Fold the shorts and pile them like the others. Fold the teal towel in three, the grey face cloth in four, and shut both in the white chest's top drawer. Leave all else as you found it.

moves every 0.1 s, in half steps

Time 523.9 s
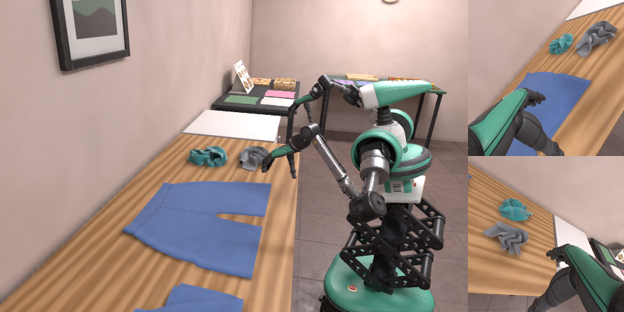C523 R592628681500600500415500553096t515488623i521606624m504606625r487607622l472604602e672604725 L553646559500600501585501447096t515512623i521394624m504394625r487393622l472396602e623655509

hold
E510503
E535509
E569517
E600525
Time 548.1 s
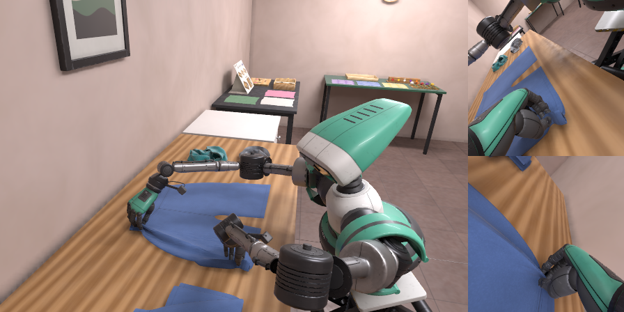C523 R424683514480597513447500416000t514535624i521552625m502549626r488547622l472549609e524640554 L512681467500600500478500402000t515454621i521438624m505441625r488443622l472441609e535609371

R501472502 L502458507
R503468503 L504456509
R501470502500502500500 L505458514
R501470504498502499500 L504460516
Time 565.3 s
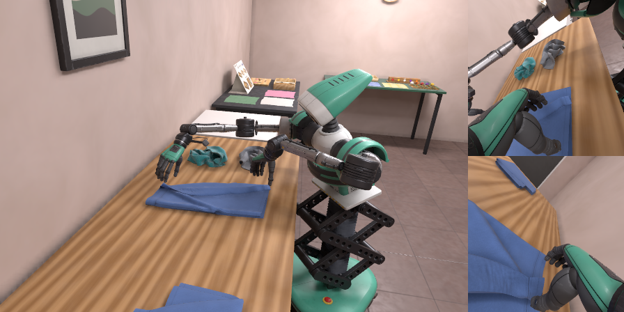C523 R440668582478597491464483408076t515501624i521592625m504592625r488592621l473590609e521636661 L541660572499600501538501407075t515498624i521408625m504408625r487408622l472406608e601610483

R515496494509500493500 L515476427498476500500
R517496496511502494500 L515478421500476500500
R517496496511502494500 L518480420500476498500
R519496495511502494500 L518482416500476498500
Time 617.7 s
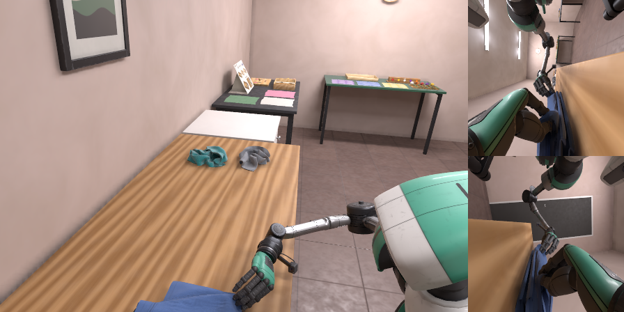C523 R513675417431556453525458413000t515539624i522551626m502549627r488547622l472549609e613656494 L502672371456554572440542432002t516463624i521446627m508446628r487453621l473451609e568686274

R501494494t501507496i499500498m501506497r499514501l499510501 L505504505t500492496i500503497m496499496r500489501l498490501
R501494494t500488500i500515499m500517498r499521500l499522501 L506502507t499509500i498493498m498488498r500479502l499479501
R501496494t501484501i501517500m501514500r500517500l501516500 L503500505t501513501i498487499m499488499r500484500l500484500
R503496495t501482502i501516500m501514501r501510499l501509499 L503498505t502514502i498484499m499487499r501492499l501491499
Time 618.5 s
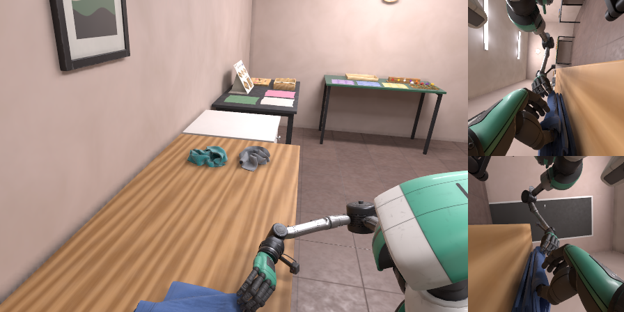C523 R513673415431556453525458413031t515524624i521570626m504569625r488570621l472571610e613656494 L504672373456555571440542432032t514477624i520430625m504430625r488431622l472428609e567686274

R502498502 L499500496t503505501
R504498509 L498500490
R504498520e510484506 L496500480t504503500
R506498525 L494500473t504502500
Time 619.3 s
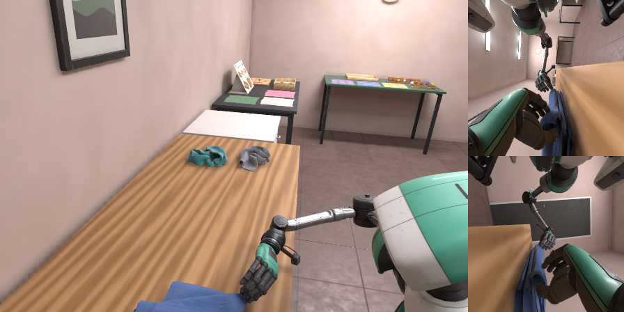C523 R516672425431556453525458413031t515524624i521569626m504569625r488570621l472571610e618651496 L502671363456555571440542432033t517479624i521431625m504431625r488431622l472429609e570685271

R509492543e521484504 L491490457t499482496i500508498m500504499l500505500
R509486543e521488502 L489486457t499499500i500499500m500499500r500498500l500498500
R509478541e516488500 L489478459t499505502m500498501
R509468539e519484502 L491468461
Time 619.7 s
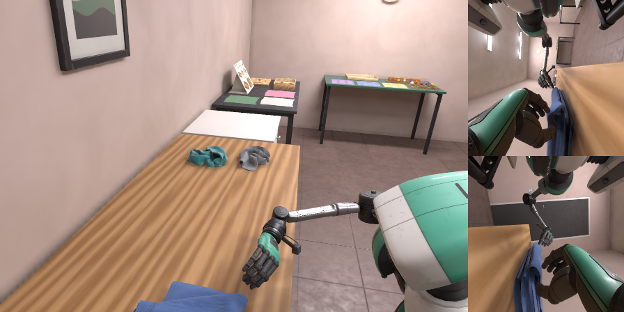C523 R517668434431556453525458413031t515524624i521569626m504569625r488570621l472571610e622647497 L500667354456555572440542432028t515474624i521431625m504431625r488431622l472429609e571683269

R507458533e513488501 L493456467
R506448525e508496500 L494446475
R504438518e506506499 L494436483
R505440513e499516496 L495438489
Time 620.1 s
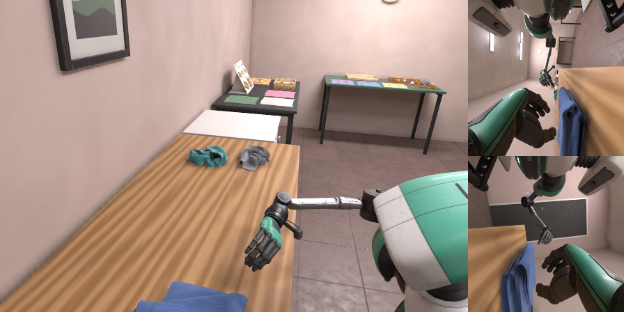C523 R519658439431556453525458413030t515524624i521569626m504569625r488570621l472571610e624646497 L499656349456555571440542431030t515476625i521431625m504431625r488430622l472429609e568679267

R504460507e497514497 L499458494
hold
R500498500
hold
hold
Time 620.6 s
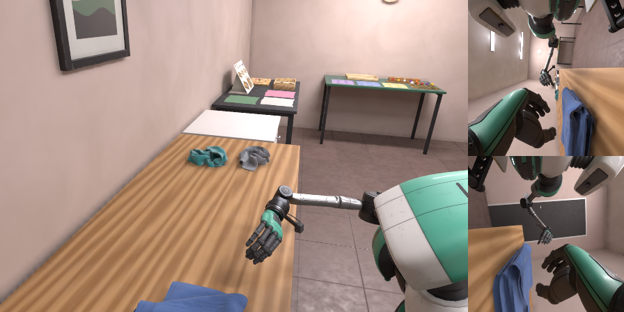C523 R519654439431556453525458413030t515524624i521569626m504569625r488570621l472571610e624648497 L499653349457555571440542432030t515476625i521431625m504431625r488430622l472428609e566676266

B500499500
B501496500
R500500500 B501491500
B502485500
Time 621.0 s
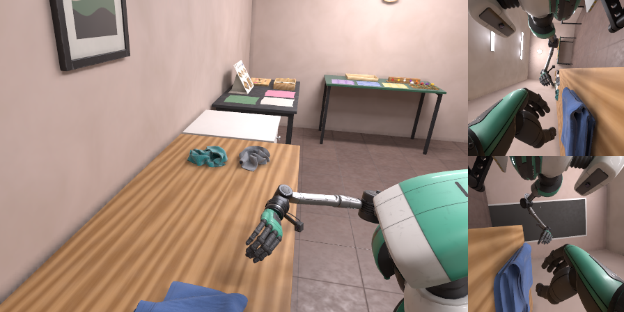C523 R519654440431556453525458413030t515524624i521569626m504569625r488570621l472571610e624648498 L499653350456555572440542432030t515476625i521431625m504431625r488430622l472428609e566677267

B502480500
B503475500
B504471500
B505466500
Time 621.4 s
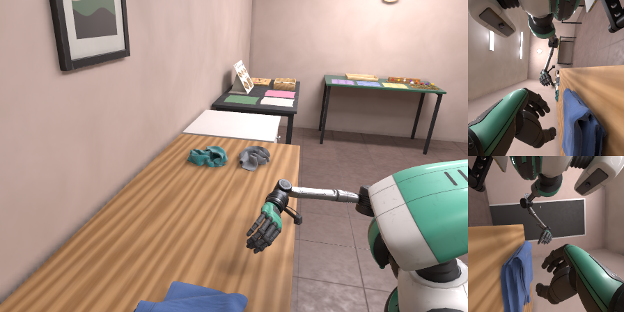C523 R520654452431556453525458413030t515524624i521569626m504569625r488570621l472571610e625648508 L500653361456555572440542432030t515476625i521431625m504431625r488430622l472428609e567677277

B505462500
B506457500
L500498502 B506453500
B507448500
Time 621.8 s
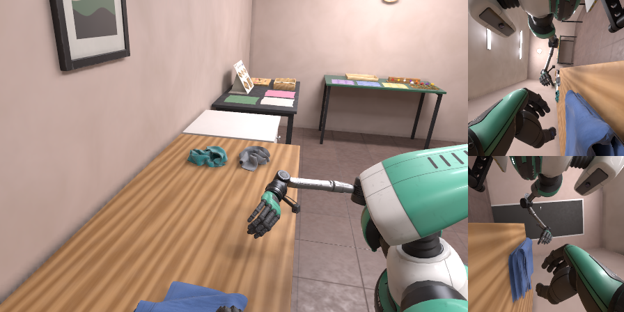C523 R521654470431556453525458413030t515524624i521569626m504569625r488570621l472571610e626648524 L501653379457555572440542432030t515476625i521431625m504431625r488430622l472428609e568677294

B507445500
B508441500
B508438500
B509434500
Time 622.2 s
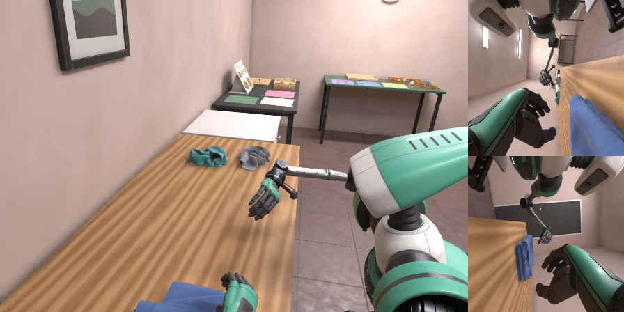C523 R523654494431556453525458413030t515524624i521569626m504569625r488570621l472571610e628648548 L503653403456555571440542432030t515476625i521431625m504431625r488430622l472428609e570677317

B509432500
B510429499
B510427499
B510425500
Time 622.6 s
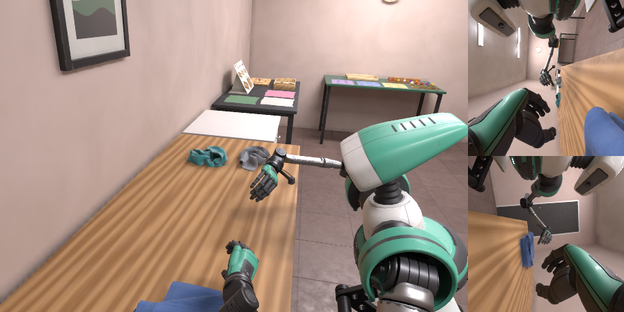C523 R526654523431556454525458413030t515524624i521569626m504569625r488570621l472571610e631648577 L505653433457555572440542432030t515476625i521431625m504431625r488430622l472428609e572676346

B510423500
B510422500
B511421500
B511420500
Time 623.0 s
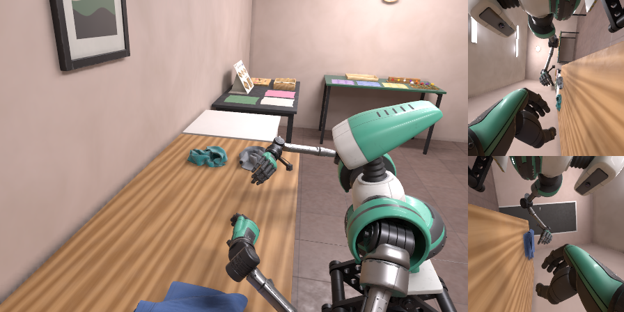C523 R529654555431556453525458413030t515524624i521569626m504569625r488570621l472571610e633648608 L508653465457555571440542432030t515476625i521431625m504431625r488430622l472428609e575677377

B511419500
B510419500
B511420500
B511420500
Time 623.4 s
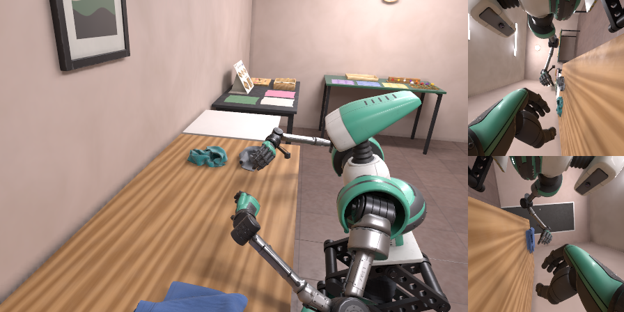C523 R532654588431556453525458413030t515524624i521569626m504569625r488570621l472571610e636648641 L511653498457555571440542432030t515476625i521431625m504431625r488430622l472428609e578677410

B511421500
B510422500
B510424499
B509426500
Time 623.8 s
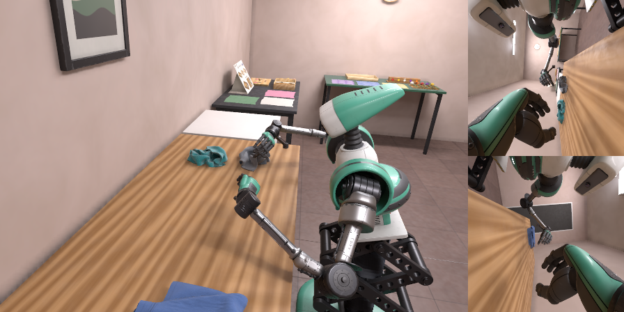C523 R534654619431556453525458413030t515524624i521569626m504569625r488570621l472571610e639648673 L514653529457555572440542432030t515476625i521431625m504431625r488430622l472428609e580677442

B509428500
B509431500
B509433499
B509436500
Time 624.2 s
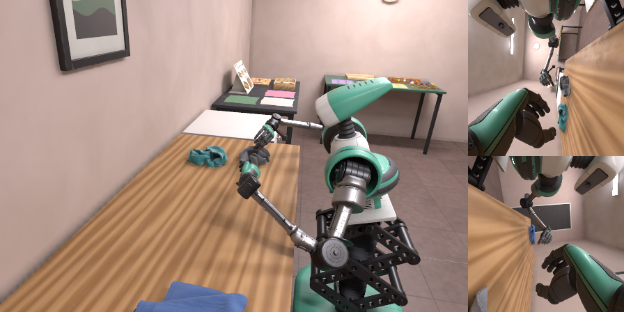C523 R537654647431556454525458413030t515524624i521569626m504569625r488570621l472571610e642648701 L516653557457555572440542432030t515476625i521431625m504431625r488430622l472428609e583676471

B508439500
B508443500
B507447500
B507451500
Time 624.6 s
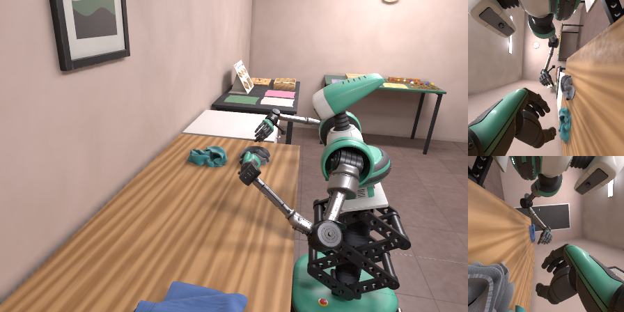C523 R539654670431556453525458413030t515524624i521569626m504569625r488570621l472571610e644648725 L518653580457555571440542432030t515476625i521431625m504431625r488430622l472428609e585676494

B506455500
B506459500
B505464500
B504469500
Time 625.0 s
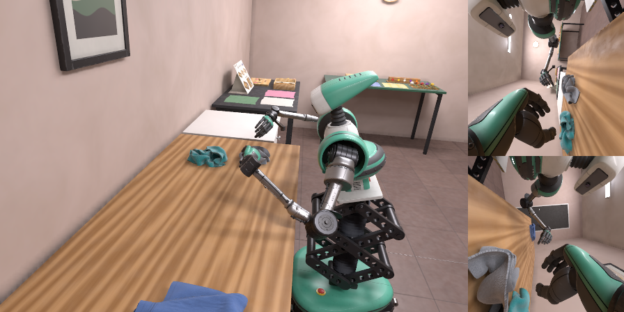C523 R540654687431556453525458413030t515524624i521569626m504569625r488570621l472571610e645648742 L519653596457555571440542432030t515476625i521431625m504431625r488430622l472428609e586676511

B503474500
B503478500
B502483500
B502488500
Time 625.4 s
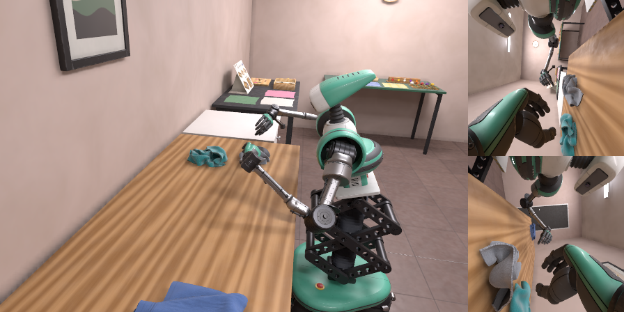C523 R541654695431556453525458413030t515524624i521569626m504569625r488570621l472571610e646648751 L520653605457555571440542432030t515476625i521431625m504431625r488430622l472428609e587676521

B501493500
hold
hold
hold
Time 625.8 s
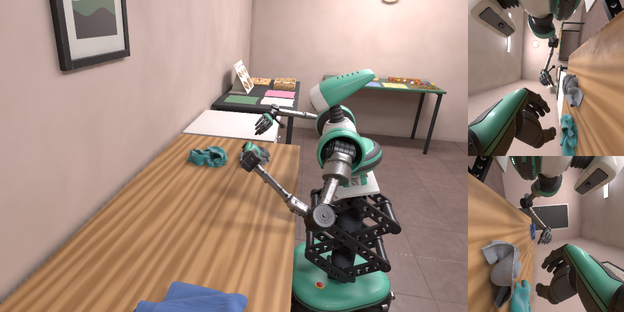C523 R541654696431556454525458413030t515524624i521569626m504569625r488570621l472571610e646648753 L520653605457555572440542432030t515476625i521431625m504431625r488430622l472428609e587676522

hold
hold
R487494505501508496500t500498500i500502500m500502500r500502500l500503500e492502500 L497492507497492497500t500502500i500498501m500498500r500498500l500498500
R473490508504514491500t500493500i500507500m500507500r500508500l500508500e482506500 L494482510492486493500t500505500i500495501m500495500r500495500l500495500
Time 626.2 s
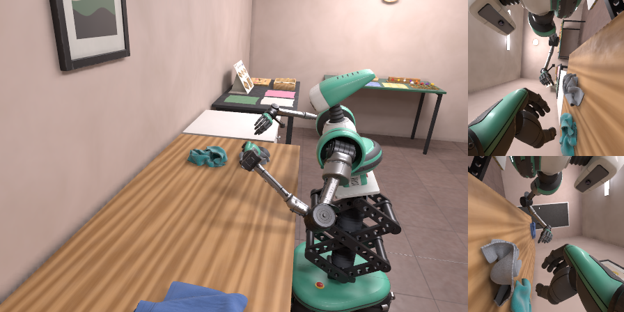C523 R539654696431557456521458412033t515523624i521571626m504571625r488571621l472573610e646648753 L520652606455556569443542429032t515477625i521429626m504430625r488429622l473427609e587676522

R465486508504518489500t500493500 L493478514490482490500
R463486508503520487500 L491480514492480490500
R463486508505522487500 L491480516492478490500
R461488509505522487500 L491480516490478490500
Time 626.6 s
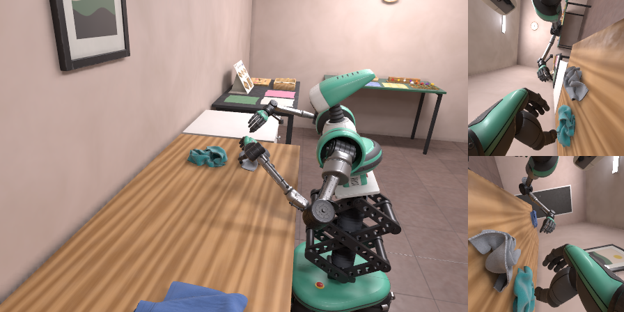C523 R533652698431564466507459409044t515517624i521576626m504576625r488577621l472579610e641648753 L518649608451563560455541421039t515480625i521426626m504426625r488425622l473424609e585670519

R459490509505522487500 L490480519490478490500
R459492509505524485500 L488482519490478490500
R459490509505524485500 L488484521489476488500
R459490509505524485500 L488484521489476488500
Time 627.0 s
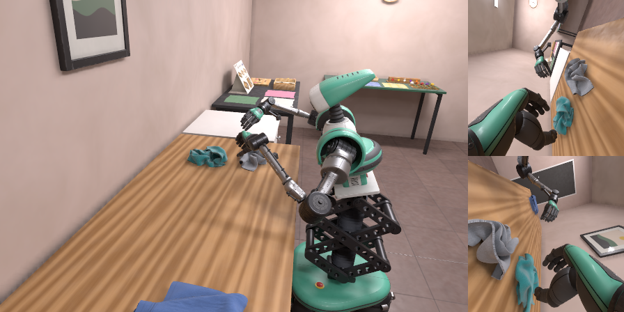C523 R523650701435573480486463408044t515517624i521576626m504576625r488578621l472579610e633648753 L515646612448573545474536411039t515481625i521426626m504426625r488425622l473424609e580662516

R457492510505524485500 L488486521489476488500
R457494510507526484500 L487488523489476488500
R457494510507526484500 L485490524489474488500
R457494508507526484500 L485490524489474488500
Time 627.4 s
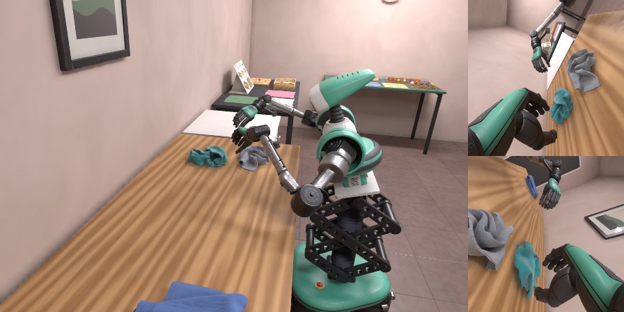C523 R515650703442581495467470411044t515517624i521576626m504576625r488578621l472579610e624648751 L512644616448580529493530405039t515481625i521426626m504426625r488425622l473424609e572656519

R457496508505526485500 L485492524489474486500
R456494506505528485500 L485492526489472486500
R456496506507528484500 L484494528487472487500
R456496506507528484500 L484494528489472486500
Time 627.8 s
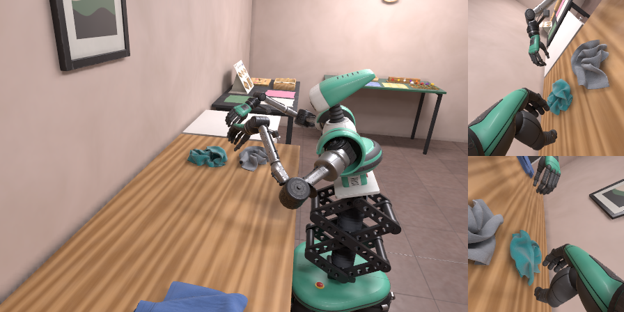C523 R507649705450587506450477417044t515517624i521576626m504576625r488578621l472579610e612647748 L510643620452587515511523403039t515481625i521426626m504426625r488425622l473424609e562653527

R459498507501528485500 L482496529493472487500
R459498507495528487500 L481498527497472486500
R459502507493528487500 L481502527501472485500
R461504507491528488500 L481504527505472485500
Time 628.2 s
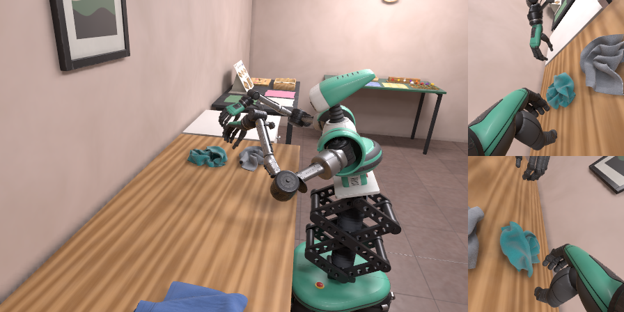C523 R498650707463592514430483430044t515517624i521576626m504576625r488578621l472579610e603645744 L506643626461592502534517408039t515481625i521426626m504426625r488425622l473424609e554651537

R461506507490528490500 L481508527505472487500
R461508507490528490500e469488482 L481510527505472487500
R462510504490528490500 L482514529505472487500
R464512504489528488500 L479516527505472487500
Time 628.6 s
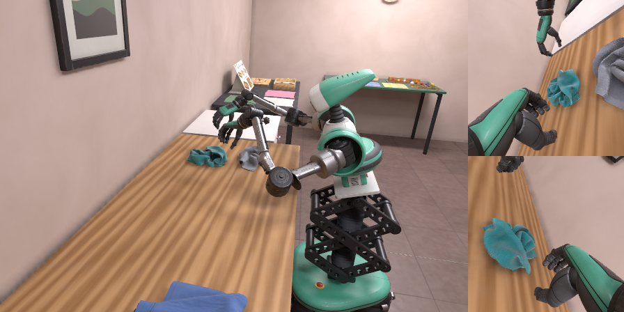C523 R491652708473596513417484447044t515517624i521576626m504576625r488578621l472579610e596643740 L502646632470596499554516417039t515481625i521426626m504426625r488425622l473424609e550651544

R464516504489528488500 L479520527505472487500
R464514504492528490500 L479520527505472487500
R466518503492526490500 L482522529503474487500
R468518503492526492500 L481522527503474487500
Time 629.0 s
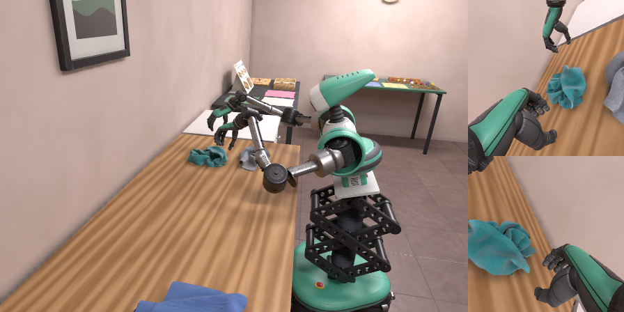C523 R484655709484598510407488464044t515517624i521576626m504576625r488578621l472579610e589642735 L498650637481598497570512429039t515481625i521426626m504426625r488425622l473424609e547651552

R468520503490526492500 L481524527503476487500
R470520503490524490500 L481524527506476489500
R472520502492524490500 L481526527504476489500
R473520500492522492500 L481528525504476489500
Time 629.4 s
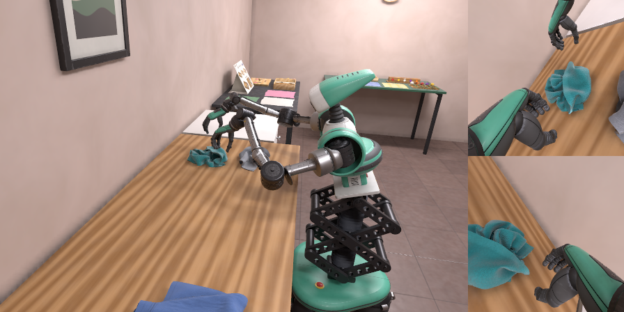C523 R479659709491599506402493479044t515517624i521576626m504576625r488578621l472579610e584641729 L495655642489599498580508441039t515481625i521426626m504426625r488425622l473424609e546652560

R474520502492522492500 L481526525504478489500e494496530
R474522502492522492500 L483526524504478489500
R476520501494522491500 L483526524504480491500
R479520498494518493500 L486526521504482491500
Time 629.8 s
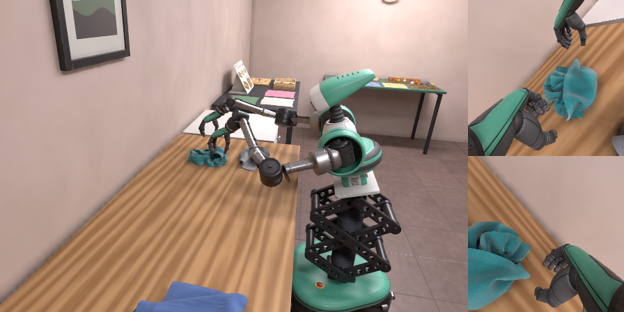C523 R473664709499600501400499497044t515517624i521576626m504576625r488578621l472579610e579640722 L491661647498600499589502455039t515481625i521426626m504426625r488425622l473424609e545652566

R487510499495512497500 L490516512503488493500
R496504499
hold
L502498500
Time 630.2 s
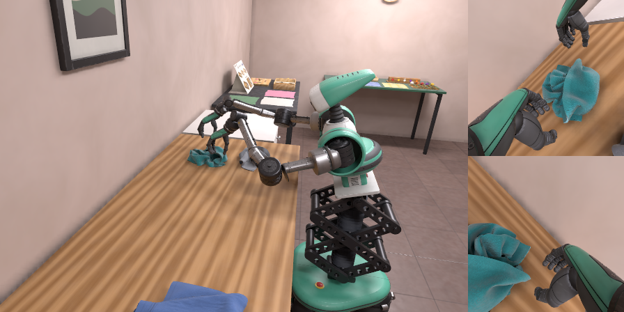C523 R472665709500600500400500501044t515517624i521576626m504576625r488578621l472579610e577639720 L490663649501600500591500459039t515481625i521426626m504426625r488425622l473424609e545652569

hold
R500500500502498500500 L500500502500496502500
R500500498500496500500 L501500504499486506500
R499500496500494500500 L501500506500480508500
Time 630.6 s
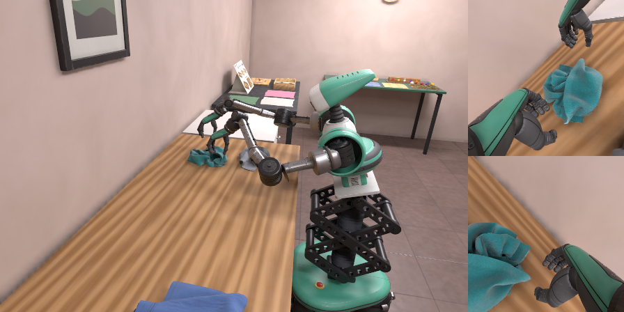C523 R472665709500600500400500499044t515517624i521576626m504576625r488578621l472579610e577639720 L490663649498600500593502464039t515481625i521426626m504426625r488425622l473424609e545652569

R501502496500492500500 L502502508500476508500
R501504496500490500500 L502504508502474508500
R499508496500490500500 L502508508502472510500
R499510496500492500500 L502510508500472510500
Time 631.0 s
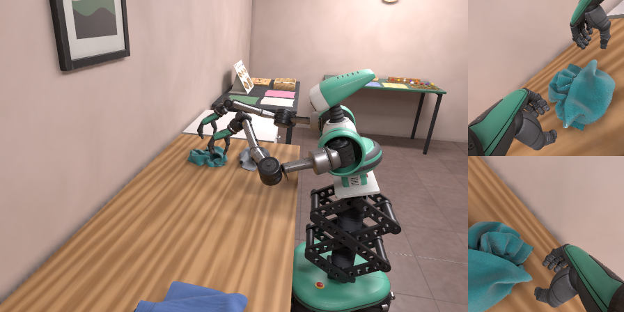C523 R472667708500600500400500492044t515517624i521576626m504576625r488578621l472579610e577640720 L490664651492600500598508482039t515481625i521426626m504426625r488425622l473424609e545653572

R501512496500490500500 L504512507500470510500
R501514496500490500500 L502512508501470512500
R499516496500490500500 L502516508501470512500
R499518494500490500500 L502516508500470510500
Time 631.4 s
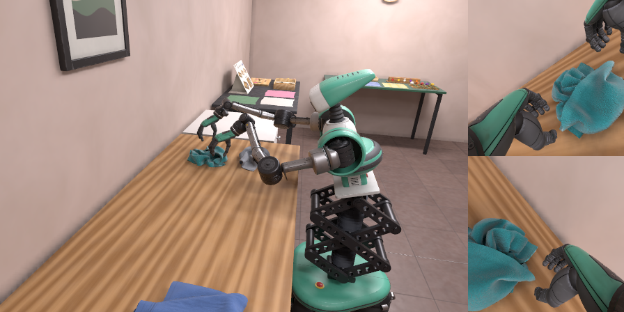C523 R472669707500600500401500486044t515517624i521576626m504576625r488578621l472579610e577641719 L490667652485599499599515500039t515481625i521426626m504426625r488425622l473424609e545654576

R499518494500490500500 L502518508500470510500
R499520496500492500500 L502518508500472510500
R499520496500494500500 L501520506500478508500
R501522496500496500500 L499522504501486504500e503502512
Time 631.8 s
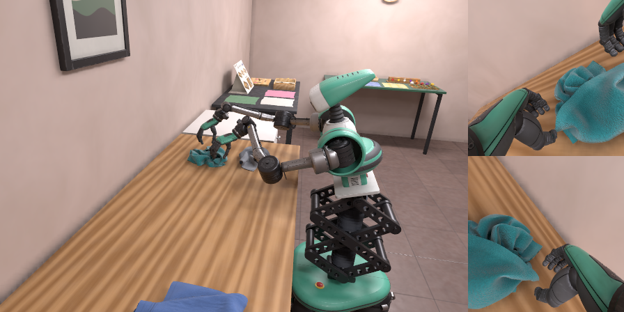C523 R471674706500600500402500480044t515517624i521576626m504576625r488578621l472579610e577643719 L490671653479598495596521520039t515481625i521426626m504426625r488425622l473424609e546656582

R501524496 L499528504
R500528498 L499530504
R500532498 L501532504
R500524498 L500524502
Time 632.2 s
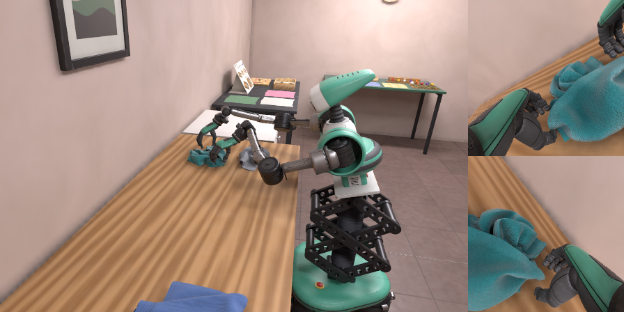C523 R471680706500600500402500480044t515517624i521576626m504576625r488578621l472579610e577645718 L489677654479598495595521522039t515481625i521426626m504426625r488425622l473424609e547657582

hold
R502502500 L500502500
hold
hold
hold
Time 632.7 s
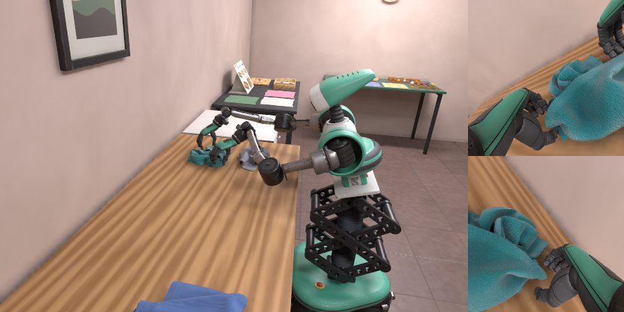C523 R471681706500600500402500480044t515517624i521576626m504576625r488578621l472579610e577646718 L489678654479598496595521522039t515481625i521426626m504426625r488425622l473424609e547658582

R500498500
Rt500506500i500495500m500496500r500496500l500497500 Lt500493500i500506500m500505500r500505500l500504500
Rt500507500i500494500m500495500r500495500 Li500507500r500506500
Ri500494500r500495500l500497500 Lt500493500i500507500m500505500r500506500l500504500
Rt500505500i500494500m500495500r500495500l500496500 Lt500495500i500507500m500505500r500506500l500505500
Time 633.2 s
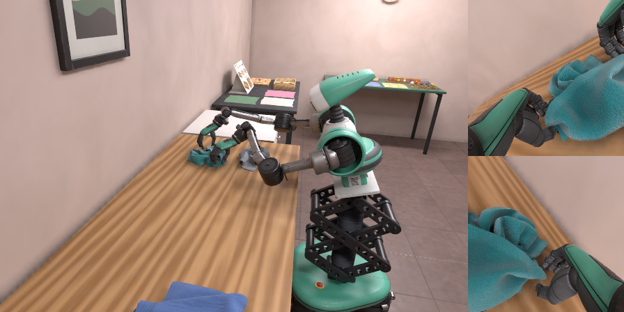C523 R471681706500600500402500480032t515524624i521570626m504572625r488572621l472576610e577646718 L489678654479598496595521521026t515473625i521433626m504431625r488432622l473428609e547658582

Rt500504500i500494500m500495500r500495500 Lt500495500i500507500m500505500r500506500l500505500
Rt500504500i500494500m500495500r500495500l501496500 Lt500495500i500507500m500505500r500506500l500505500
Rt500504500i500494500m500495500r500495500l501495500 Lt500495500i500507500m500505500r500506500l500505500
Rt500505500i500494500m500495500r500495500 Lt500495500i500507500m500505500r500506500l500505500
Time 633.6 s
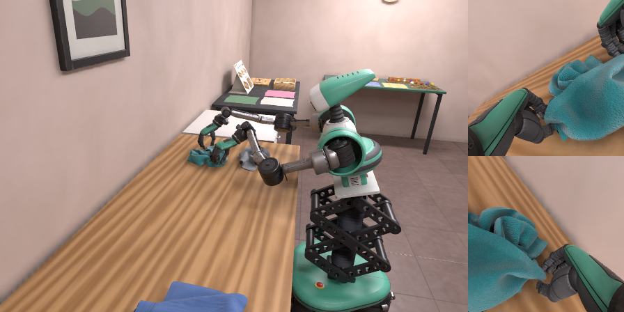C523 R471681706500600500402500480020t515529625i521562626m504565625r488566622l473570610e577646718 L489678654479598496595521521012t515467625i521442626m504438625r488439622l473435609e547658582

Ri500494500m500495500r500495500l500495500 Lt500495500i500508499m500505500r500506499l500506500
Rt500504500i500493500m500495500r500495500l500495500 Lt500495500i500508499m500505500r500506499l500506500
Rt500505500i500493500m500495500r500495500l500495500 Lt500494500i500507499m500505500r500506500l500506500
Rt500505500i500493499m500495500r500495500l500494500 Lt500494500i500506499m500506500l500506500
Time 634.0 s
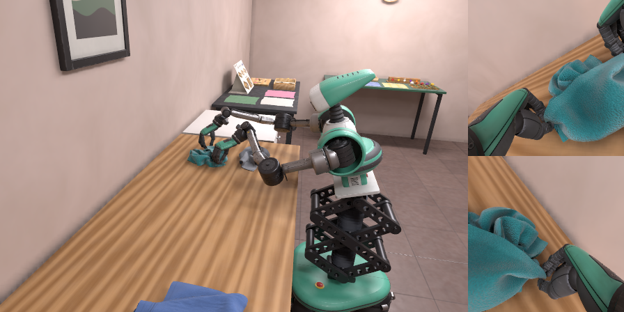C523 R471681706500600500402500480007t515534625i521554626m504559625r488559622l473564610e577646718 L489678654479598496595521521002t515464626i521448626m504444626r488447622l472442610e547658582

Rt500505500i500493499m500495500r500495500l500494500 Lt500492499m500506500r500505500l500506500
Rt500505500i500494499m500495500r500495500l500494500 Lt500491499i500504499m500506500r500505500l500506500
Rt499506500m500495500r500495500l500494499 Lt500495498m500506499l500506500
Rt499508499m500495500r500495500l500494499 Lt501484495i499509497m500504498
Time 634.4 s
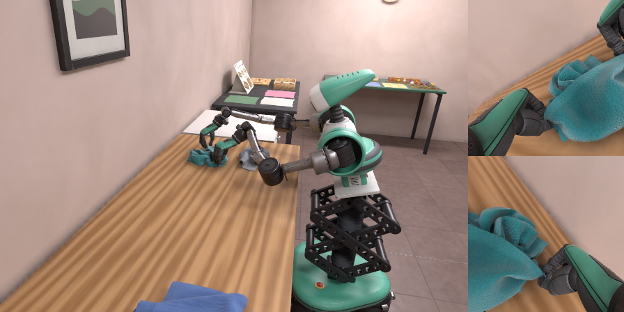C523 R471681706500600500402500480002t515536626i522551626m504554626r488553622l472556609e577646718 L489678654479598496595521522000t515463626i521448626m504450626r488452622l472450610e547658582

Rt500503498m500494499r500495500l500494500 Lt503469487i498517493m501507496
Rt500503498i499497499m500493499r500495500 Lt505457478i497523489m501510494r500501500
Rt501518495i499491497m500495498r500496500l500496500 Lt506457477i497524488m501511494
Rt503533488i498485494m501494496 Lt506459477
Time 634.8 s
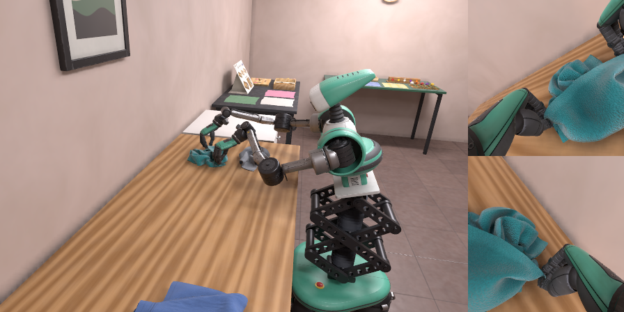C523 R471681706500600500402500480001t515534626i521550626m504550626r487548622l472551609e577646718 L489678654479598496595521521000t515460625i522449626m503450625r488453622l472451610e547658582

Rt505544478i497478489m501491493 Lm502510494
Rt506543478i498477489m501488493 Li496524488
hold
Rt505540478
